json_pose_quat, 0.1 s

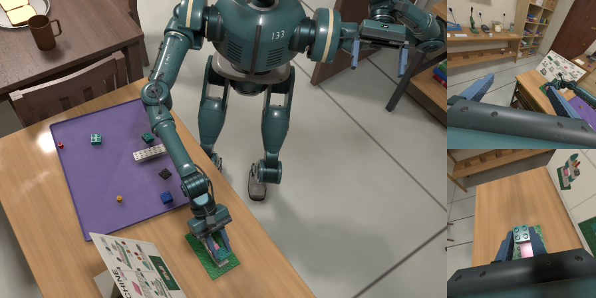R 719 -24 81, 52 44 -73, 65 -76 -1, 30. L 327 312 466, 93 -5 -36, -4 -100 2, 110. Base. Camera 1192 -32 1264, -57 -2 -82, -12 99 6
{"right": {"position": [0.719, -0.024, 0.081], "rotation": [0.129, -0.874, -0.319, -0.343], "gripper": 0.030}, "left": {"position": [0.327, 0.312, 0.466], "rotation": [0.019, 0.825, -0.012, 0.565], "gripper": 0.110}, "base": [0.000, 0.000, 0.000]}

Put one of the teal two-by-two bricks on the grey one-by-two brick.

{"right": {"position": [0.719, -0.025, 0.080], "rotation": [0.129, -0.875, -0.318, -0.343], "gripper": 0.000}}
